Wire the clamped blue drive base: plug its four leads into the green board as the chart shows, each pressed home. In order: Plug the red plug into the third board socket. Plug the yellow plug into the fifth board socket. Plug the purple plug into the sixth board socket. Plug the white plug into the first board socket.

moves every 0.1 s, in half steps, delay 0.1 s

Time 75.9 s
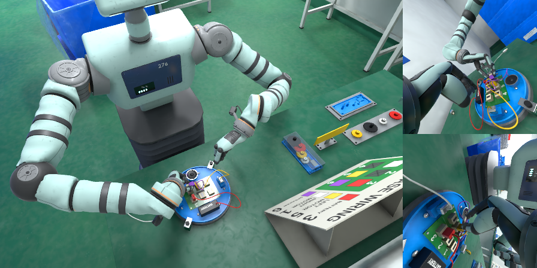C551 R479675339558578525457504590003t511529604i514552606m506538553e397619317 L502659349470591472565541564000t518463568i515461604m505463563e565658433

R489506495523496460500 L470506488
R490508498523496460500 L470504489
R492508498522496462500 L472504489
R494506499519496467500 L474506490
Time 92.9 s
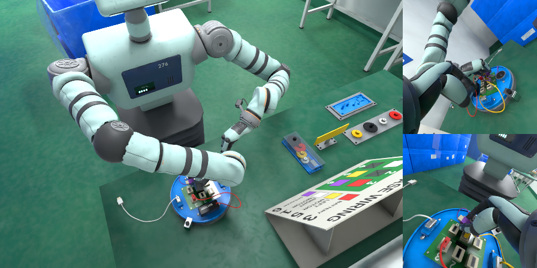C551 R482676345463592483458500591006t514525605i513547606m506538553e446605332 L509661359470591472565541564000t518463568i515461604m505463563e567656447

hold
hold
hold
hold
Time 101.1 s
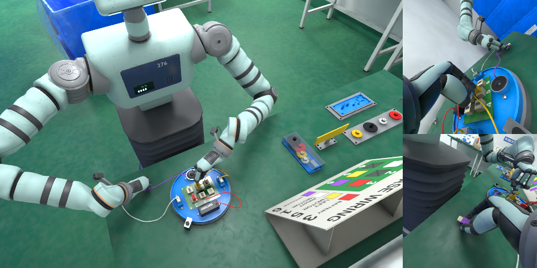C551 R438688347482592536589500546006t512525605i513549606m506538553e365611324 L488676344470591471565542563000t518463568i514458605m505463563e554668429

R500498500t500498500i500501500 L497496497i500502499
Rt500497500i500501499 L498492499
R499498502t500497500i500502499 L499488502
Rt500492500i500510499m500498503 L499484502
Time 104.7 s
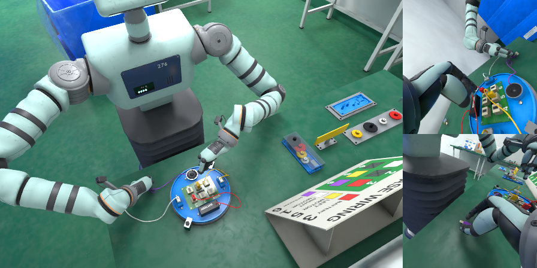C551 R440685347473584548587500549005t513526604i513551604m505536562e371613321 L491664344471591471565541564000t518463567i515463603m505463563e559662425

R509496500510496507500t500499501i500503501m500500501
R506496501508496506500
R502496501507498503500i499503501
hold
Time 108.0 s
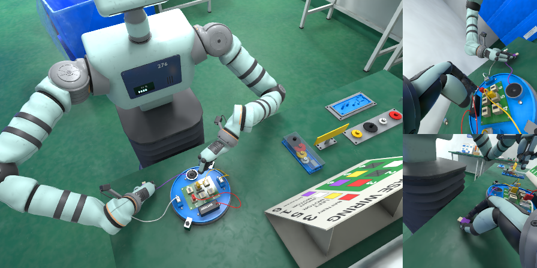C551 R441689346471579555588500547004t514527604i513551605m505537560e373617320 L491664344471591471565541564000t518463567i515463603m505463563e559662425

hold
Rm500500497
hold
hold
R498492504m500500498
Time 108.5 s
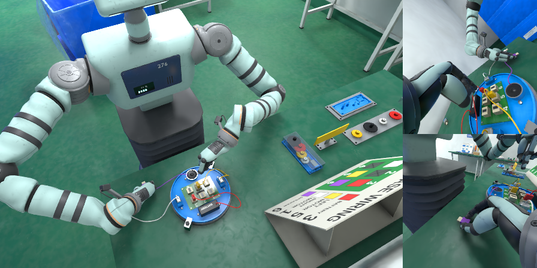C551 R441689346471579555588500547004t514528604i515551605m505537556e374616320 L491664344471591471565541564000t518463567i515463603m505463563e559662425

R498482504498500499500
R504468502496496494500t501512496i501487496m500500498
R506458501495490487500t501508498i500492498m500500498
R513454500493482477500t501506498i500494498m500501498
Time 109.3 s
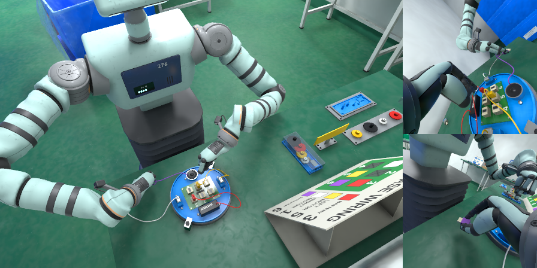C551 R447675345487591540571480567005t513527604i513551605m505538553e372611321 L491664344471591471565541564000t518463567i515463603m505463563e559662425

R529460498483464450500t501511497i502488496
R530466496483462450500t501513496i501487495
R531474494484462449500t502515495i502485494
R534484493484464449500t502516494i503484494
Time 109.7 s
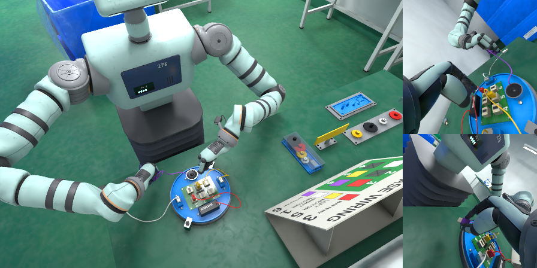C551 R453668344511595529543469585005t513527604i513551605m505538553e373612320 L491664344471591471565541564000t518463567i515463603m505463563e559662425

R538492493483464450500
R538498493483464450500
R538500493484464449500t502513496i501486495
R539500491482464448500t501511497i500488496
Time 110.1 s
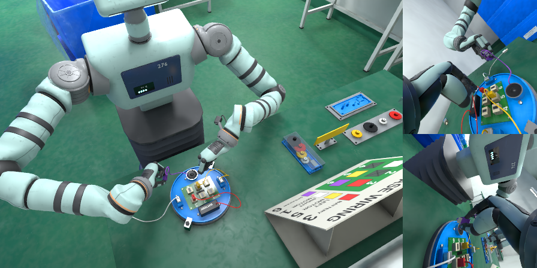C551 R462666342539589525505471596004t512528604i515551605m505538553e377616319 L491664344471591471565541564000t518463567i515463603m505463563e559662425

R539502491481464450500t501506499i499492498
R541504492483464450500t501507498
R539504491484466453500t501508498
R532510493484472462500t501509498
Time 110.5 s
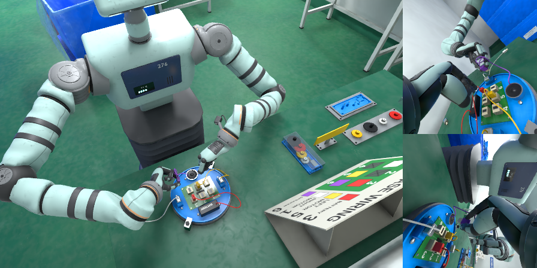C551 R473667339566569531465492593005t512527604i513551606m505538553e386623318 L491664344471591471565541564000t518463567i515463603m505463563e559662425

R521520497488480473500
R512526499494490484500m500500501 L499496502
R502528501i501491497
R499524502499500497500
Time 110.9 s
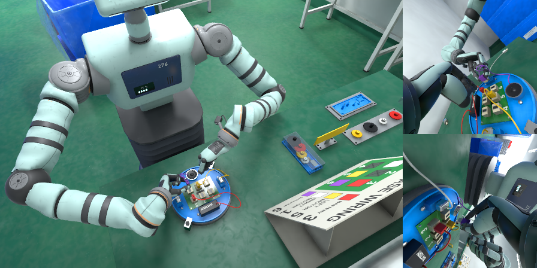C551 R478672338573558535453505588005t512527605i513551606m505538553e390627318 L492664344471591471565541564000t518463567i515463603m505463563e559662425

R499518502
R499510502
R499504502
hold
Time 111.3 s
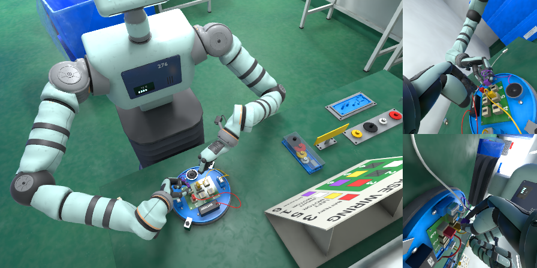C551 R478676338573558535453505588005t512527605i513551606m505538553e390629319 L492664344471591471565541564000t518463567i515463603m505463563e559662425

hold
hold
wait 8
R499498502505500504500 L493500497
R500498500509500509500 L484504491
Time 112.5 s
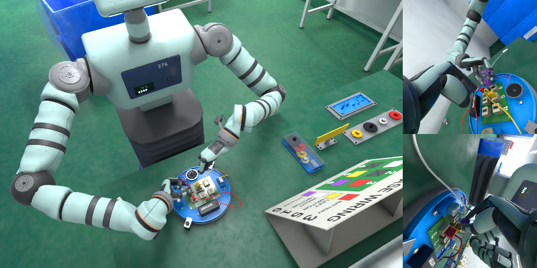C551 R478676338573558535453505588005t512527605i513551606m505538553e390629319 L492664344471591471565541564000t518463567i515463603m505463563e559662425

R502500501507500508500 L474510484501500498500
R499504502505500504500 L464516477
R499504502 L466518478
R499502502 L470518484e482508483
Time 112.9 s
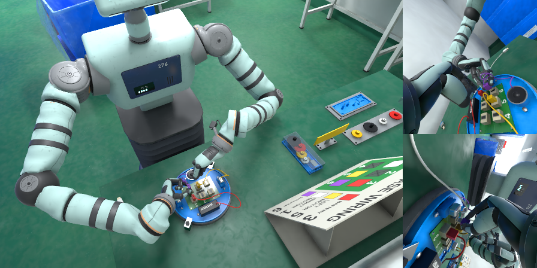C551 R478677338570559539453498588005t512527605i513551606m505538553e393630319 L485667340471592472566540564000t518463567i515463603m505463563e554665419

R498500504 L479520493
L487518499
L493514501
L496508500
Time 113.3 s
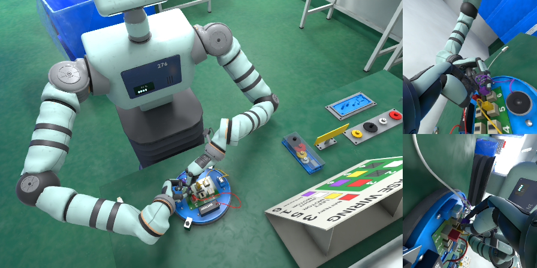C551 R478677338570559539453498588005t512527605i513551606m505538553e393630319 L482671338471592472566540564000t518463567i515463603m505463563e551666418

L497506501
R499498502 L498508504
R501500503 L500510504
R501500503 L500508504
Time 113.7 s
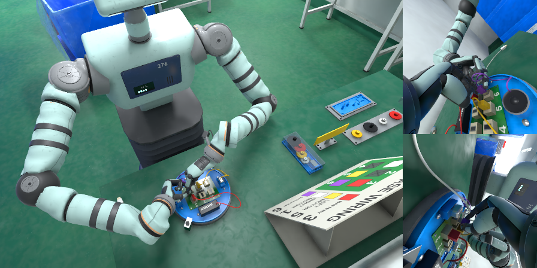C551 R478678338570560539453498588005t512527605i513551606m505538553e393630319 L481674338471592472566540564000t518463567i515463604m505463563e550668419

Li499498501
L499504502
Li499497501
Rt501510497i502490497 Li499496501
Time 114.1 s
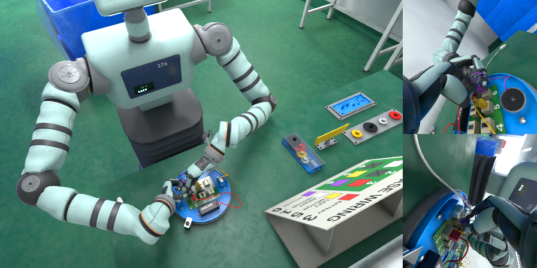C551 R478678338570560539453498588005t512527605i513551606m505538553e393630319 L481675338471591472566540564000t518463568i515461604m505463563e550668420

R501498503t501512496i502489496
Rt501513496i502487496m500500499
Rt501515495i502486495 Li499496501
Rt501514496i502487496 L499502502i499495501
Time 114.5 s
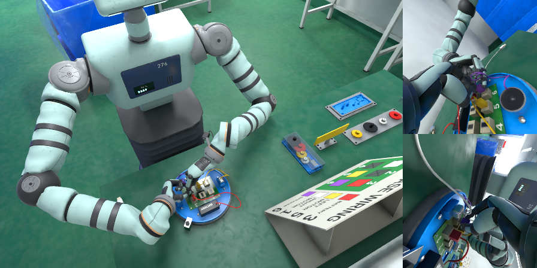C551 R478678338570560539453498588004t513527605i513550606m505538553e393630319 L481675338471592472566540564000t518463567i515460604m505463563e550668420

R501498503t501515495i502485495 L499506502
R501500503t502517494i503484494 L501512503
R501502503t501518494i503483493 L500514504i499495501
R501502503i503483493 L500516504
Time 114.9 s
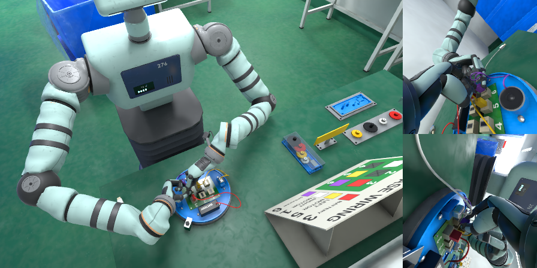C551 R478678338570560539453498588004t513527605i513550606m505538552e393630319 L482675338471591471566541564000t518463567i514458605m505463563e550668421

R501504503 L501520503
L501518503
R501498503
R502498501
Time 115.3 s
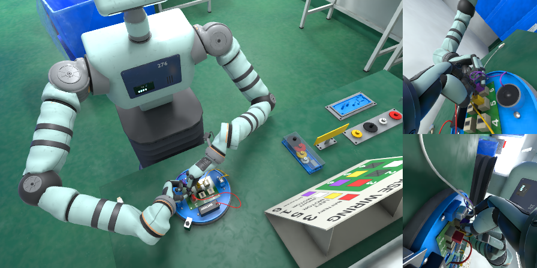C551 R478679338570560539453498588004t513527605i513550605m505538552e393631319 L482677339471591471566541563000t518463567i514457605m505463563e550669422

Li499499500
Li499500500
Rt501518494i503484494 L498514499
Rt501511496i502491496m500499502 L498510499i500501499
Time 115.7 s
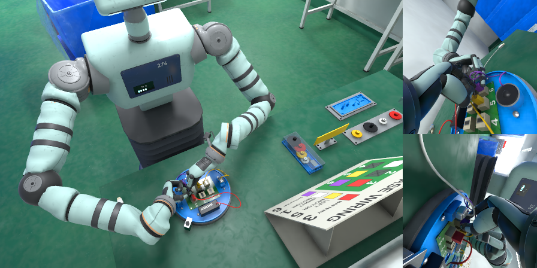C551 R478679338570560539453498588004t513527605i513550605m505538552e394631319 L482677339471591471565541563000t518463567i514456606m505463563e550669422

Rt500500499i500502499m500499506 L498508499i500503499
Rt499495500i499507500m500498507 L498504499
R498496499t499494500i499508500m500500507 L500502500i500502499
R494492499t499494500i499507500 Li500502499
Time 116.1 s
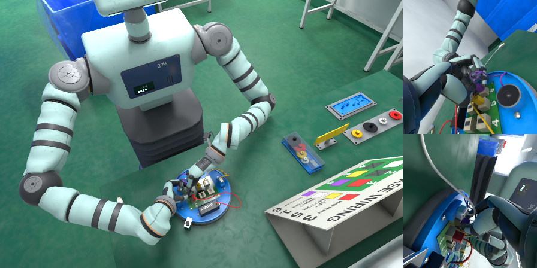C551 R478679338570560539453498588010t513523605i513555605m505536559e394631319 L482676338471591472566541564000t518463567i514459605m505463563e550669421

R488484497t500497500i500503500m500501503 L499502502
R480472491t500499500 L499500502
R471462487501500503500i500499500 L499498502
R461454484501504507500 L499490502
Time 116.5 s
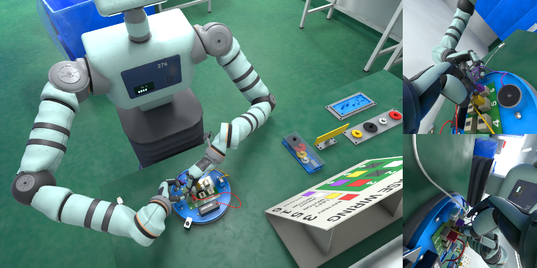C551 R474674336570560538454497589015t512520604i513559605m505537562e389627319 L482676338471592472566540564000t518463567i515460604m505463563e550669421

R457452484504508515500 L501482503i500499500
R455462488507516527500 L505470504i500499500
R456476491509522537500 L513462506e519480491
R455488493511528547500 L526462505e526476496
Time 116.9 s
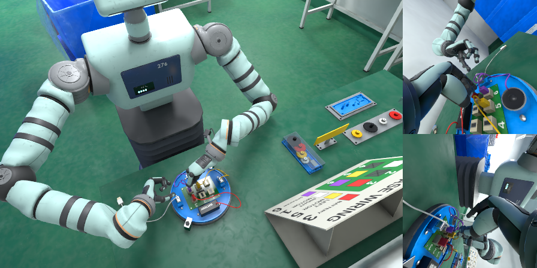C551 R465667333564569534464488592014t512521604i513558605m505537562e382621319 L483672339471592472566540564000t518463567i515462604m505463563e551667420

R454498494515532553500e479472502 L539468507e527478508
R455502497514532555500 L550476510e530480520
R455502497514532555500 L560484512e532480530
R456502495514534555500 L565488512e531480534
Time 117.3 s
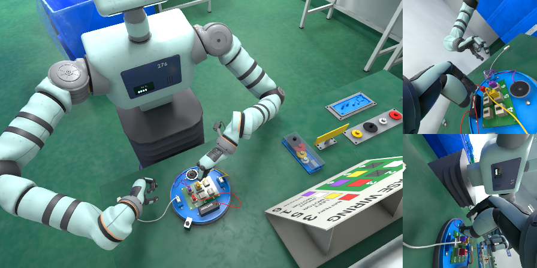C551 R454668331539587530496469595014t512521604i513558605m505537562e377615319 L492666340471592472566540564000t518463567i515462604m505463563e558662422

R457504493514532555500 L563490511e527480532
R457504493513532554500 L553490509e522482528
R457504493513532554500 L542492508
R455504493514532555500 L530494507
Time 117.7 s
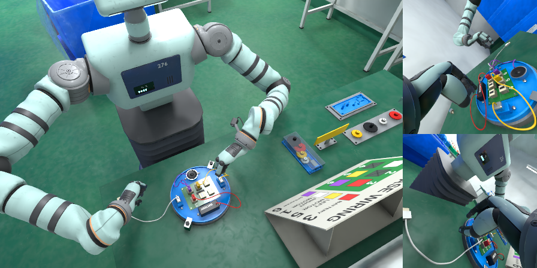C551 R442669329505594534539467586014t512521604i513558605m505537562e372610321 L506664342471592472566540564000t518463567i515462604m505463563e564657430

R455506493514534555500 L518494504
R455506493513534554500
R455508493513532554500
R457510493513530552500 L499498502
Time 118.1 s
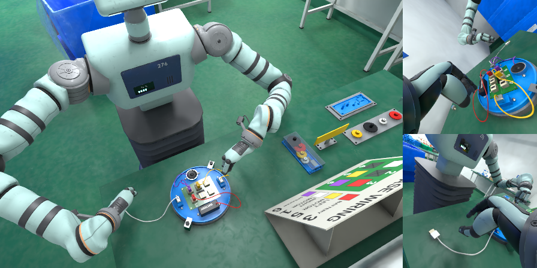C551 R431671327477585547570481568014t512521604i513558605m505537562e370608321 L509663343471592472566540564000t518463567i515462604m505463563e565656431

R460514495512528545500
R468524498508520535500
R478534501504514524500
R488538503503508512500
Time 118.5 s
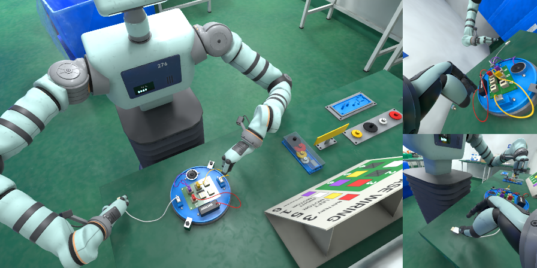C551 R424676327464573558584499555014t512521604i513558605m505537562e369610322 L509664343471592472566540564000t518463567i515462604m505463563e565656432

R493536506500502504500
R498524505
R498514504
hold
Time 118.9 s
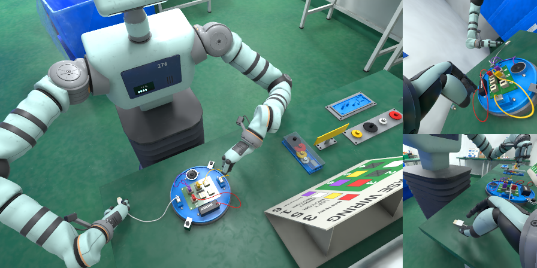C551 R423682327463572559584500554014t512521604i513558605m505537562e370613321 L509664343471592472566540564000t518463567i515462604m505463563e565656431

hold
hold
R498502508t500498500i500502500
R497506516
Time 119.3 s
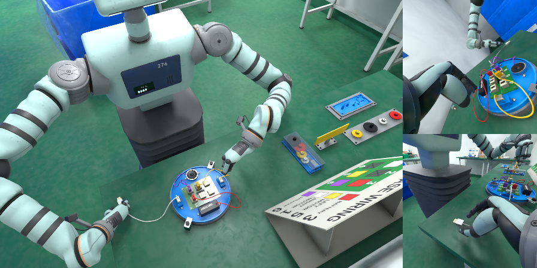C551 R423684328463572558584500554015t512520604i513558605m505537562e370613321 L509664343471592472566540564000t518463567i515462604m505463563e565656432

R496512523i500501500
R495518526500498500500
R494516522
R497514512
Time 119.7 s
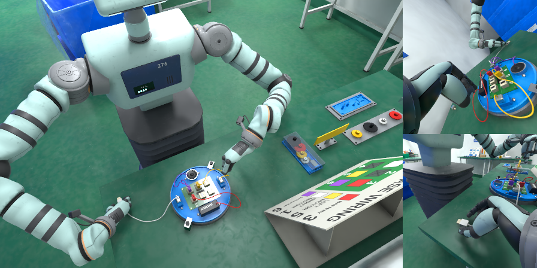C551 R422687332462572558584500555017t512519604i513559605m505537562e369615322 L509664343471592472566540564000t518463567i515462604m505463563e565656432

R499510506
R499504502
R499502502
Rt499501500
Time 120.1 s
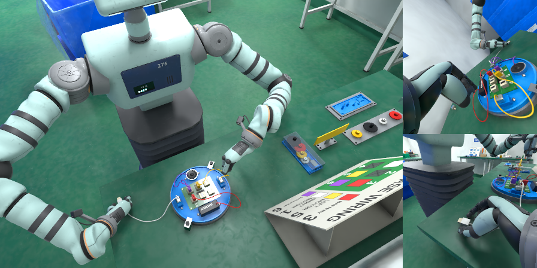C551 R422689333462572558584500555017t514518605i513559605m505537562e369616322 L509664343471592472566540564000t518463567i515462604m505463563e565656431

hold
Rt498501500
Rt498504500i499499501
Rt498506500i499497500
Ri499496500
Rt499506500i500494500
Rt499505500
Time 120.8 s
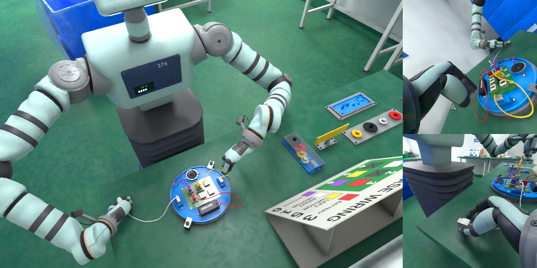C551 R422689333462572558584500554012t514523605i513557606m505537562e369616322 L509664343471592472566540564000t518463567i515462604m505463563e565656431

Rt499505500i500494500
Rt499506500i500493500
Rt499506499i500493499
Rt499502499i500495499
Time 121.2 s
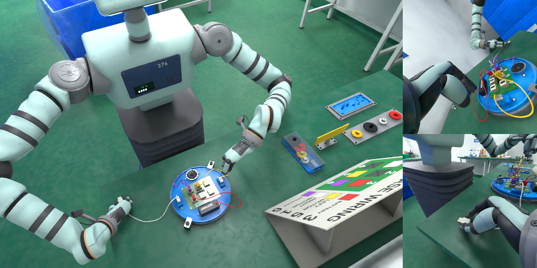C551 R422688333462572559584500554005t514527605i513553607m505537562e369616322 L509664343471592472566540564000t518463567i515462604m505463563e565656431

Rt500508497i501490496m500500499
Rt500514495i502484494m500500497
Rt501518494i503482493
Rm500500497
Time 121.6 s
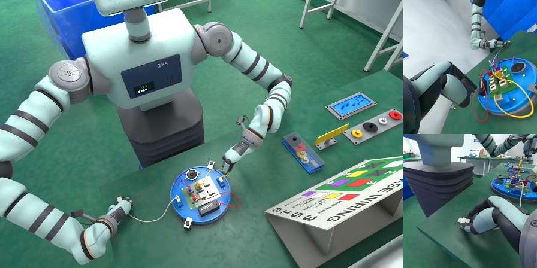C551 R422689333462572559584500554004t514528605i514552606m505537561e369616322 L509664343471592472566540564000t518463567i515462604m505463563e565656431

Rt500517494m500500497
Ri500482493
Rm500500497
hold
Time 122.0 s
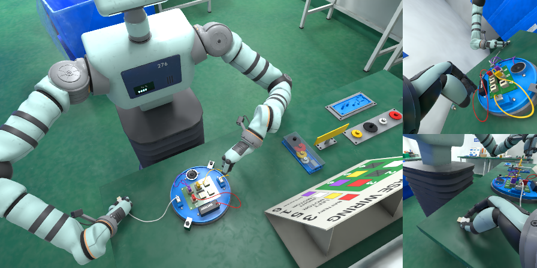C551 R422689333462572558584500555003t514529605i514552606m505537557e369616322 L509664343471592472566540564000t518463567i515462604m505463563e565656431

hold
R498496499t501516494i503483494m500500498
R500486500498500499500
R509470500498496495500t501514495i503485495m500500498
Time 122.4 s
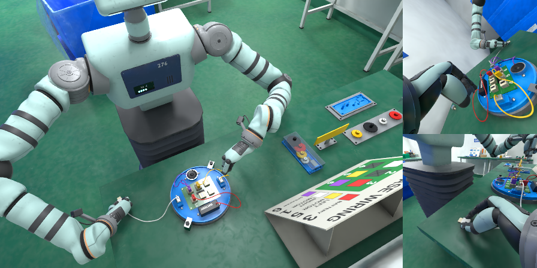C551 R422688333462572558584500555003t513529605i513552606m506537555e369615322 L509664343471592472566540564000t518463567i515462604m505463563e565656431

R521458497496492489500t501509497i502490497m500501498
R544454491492486479500t500507498i501491498
R567452489491478467500
R584454485491472458500i501491497
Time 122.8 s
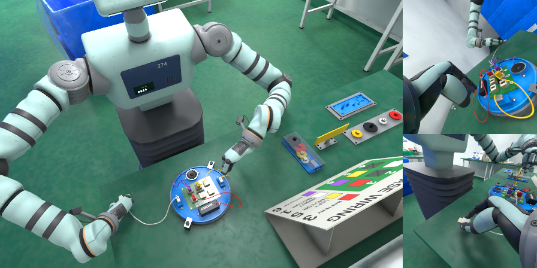C551 R429680331467579552578492562004t513528605i513552606m506538553e372612321 L509663343471592472566540564000t518463567i515462604m505463563e565656432

R592456481488468455500t501509497i502490496
R595458480485468451500t501511496i502489496
R593460483485468451500t501513496i502488496
R587464487485466451500t502514495i502486495
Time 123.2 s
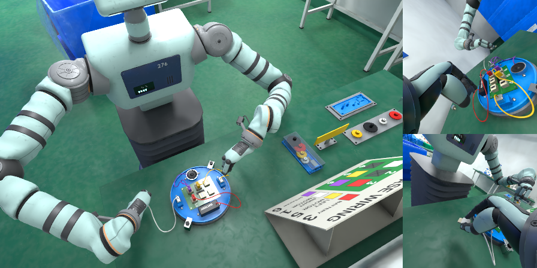C551 R448672326483590539558477578004t513528605i513551606m506538553e382612318 L509664343471592472566540564000t518463567i515462604m505463563e565656431

R581470495486466449500t502516495i502485495
R574480507486468449500t502517494i503483494
R564490518486468449500i502483494
R558496527484466449500
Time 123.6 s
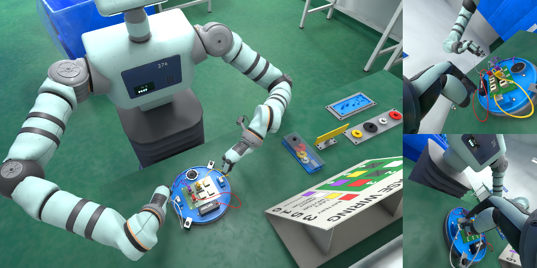C551 R469666325514595527521470593004t514529604i515552606m506538553e396614316 L509664343471592472566540564000t518463567i515462604m505463563e565656432

R557498530484466449500
R555500529486466449500
R555502529486466449500
R553504529485468451500
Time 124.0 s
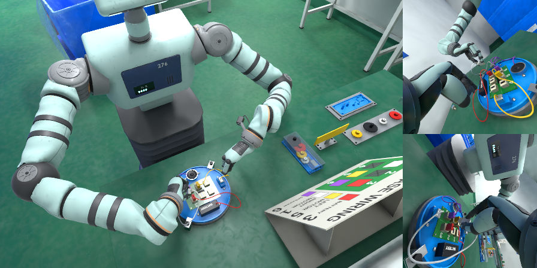C551 R483666331543587525485480597004t514529604i513552606m506538553e403619317 L509664343471592472566540564000t518463567i515462604m505463563e565656432

R549506527486470454500
R539512520491476463500
R526518514494484475500
R514526508495492487500t501514495i503485494
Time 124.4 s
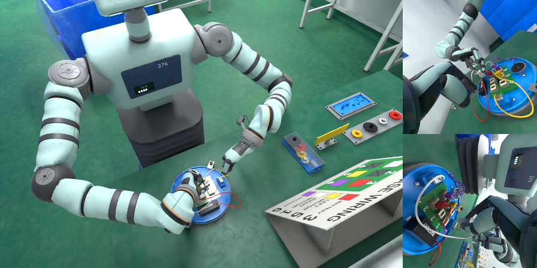C551 R493668336562573528462496593004t514529604i513552606m506538553e408623318 L509664343471592472566540564000t518463567i515462604m505463563e565656432

R502528505498498495500t500509497i502490497
R497524501t500507498i501491498
R497516501
R498508504i501491497
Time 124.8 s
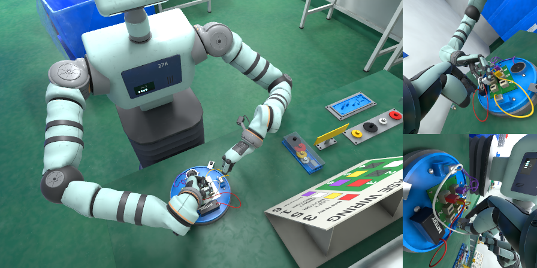C551 R495674336565570529459500591004t514528604i513552606m506538553e410627319 L509664343471592472566540564000t518463567i515462604m505463563e565656432

R498502504m500500501
hold
R497498501
hold
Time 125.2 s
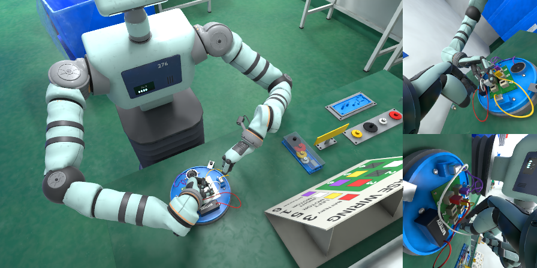C551 R496676337565570529459500591005t514528605i513552606m506538553e410628319 L509664343471592472566540564000t518463567i515462604m505463563e565656432

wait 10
R497496501
L497498501
hold
L497496501
hold
L497498501
R497498503499496497500 L489500499
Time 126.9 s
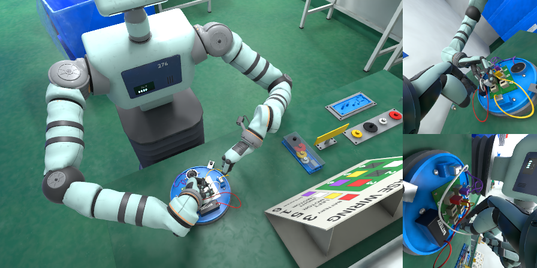C551 R495676337565570529459500591005t514528605i513552606m506538553e410627319 L509664343471592472566540564000t518463567i515462604m505463563e565657431

R497502503500494496500 L481504498
R499504502500496496500 L468510494
R500504500499498497500 L458514490
R498504499 L458518490
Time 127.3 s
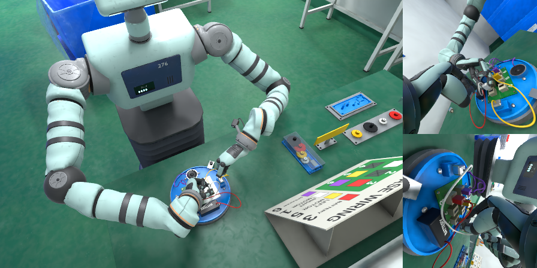C551 R495677337566568531456501590005t514528605i513552606m506538553e410628319 L504666341471592472566540564000t518463567i515462604m505463563e563658429

L467520491499498502500
L477520492
R498498504 L487518494
L493512497
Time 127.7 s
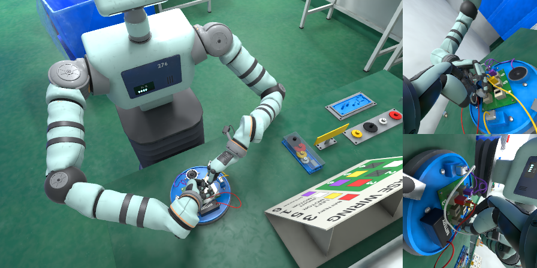C551 R495677337566568531456501590005t513528605i513552606m506538553e410628319 L497671339471591471565541564000t518463567i515462604m505463563e558663426

L496508498
R499498502 L497508501
L499508502i499496501
R499500502 L499508502
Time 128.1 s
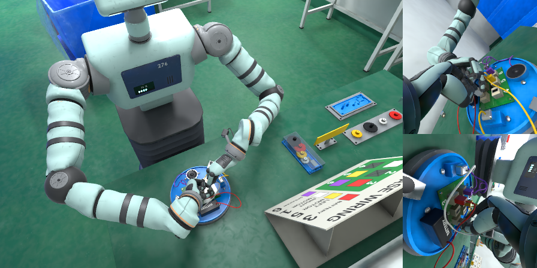C551 R495677337566569531456501590005t513528605i513552606m506538553e410628320 L497674338471591471565541564000t518463567i515462604m505463563e558664427

R499502502 L499508502i500498501
R499502502 L501510503
R501502503 L501512503i500498501
R501502503 L502514501
